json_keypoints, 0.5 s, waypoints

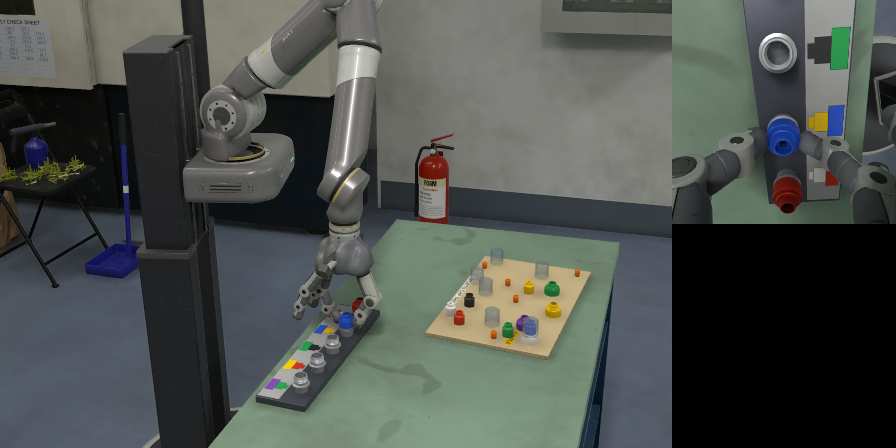R 339 -296 876, -1 2 -100, -93 36 1, 25, tips 0 -26 175, 30 95 176, 0 22 178, -30 94 177. Base. Camera 560 -1900 1718, -14 92 -37, 99 13 -3
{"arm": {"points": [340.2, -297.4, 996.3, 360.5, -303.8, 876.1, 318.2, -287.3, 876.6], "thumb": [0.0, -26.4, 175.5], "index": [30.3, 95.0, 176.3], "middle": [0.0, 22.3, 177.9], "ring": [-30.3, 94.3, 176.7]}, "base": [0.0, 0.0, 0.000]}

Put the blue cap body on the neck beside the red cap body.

{"arm": {"points": [340.4, -297.6, 996.6, 360.9, -311.1, 876.3, 319.3, -280.3, 876.9], "thumb": [0.0, -30.2, 175.7], "index": [30.3, 95.8, 175.7], "middle": [0.0, 25.1, 178.4], "ring": [-30.3, 94.2, 176.8]}, "base": [-0.1, 0.0, 0.000]}
